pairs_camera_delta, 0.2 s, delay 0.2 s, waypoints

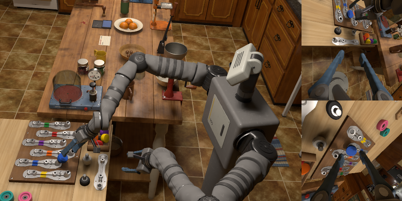R -377 234 1657, -64 58 49, -52 13 -84, 54. L -97 272 1561, -58 18 79, 30 -86 42, 53. Camera 1346, 9 -76 -65

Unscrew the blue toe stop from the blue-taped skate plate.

R: position x=-17 y=+14 z=+12 rotation rx=-13.9 ry=+12.6 rz=+11.0 grip=+4 | L: position x=+1 y=+1 z=+0 rotation rx=-0.1 ry=+0.7 rz=-0.1
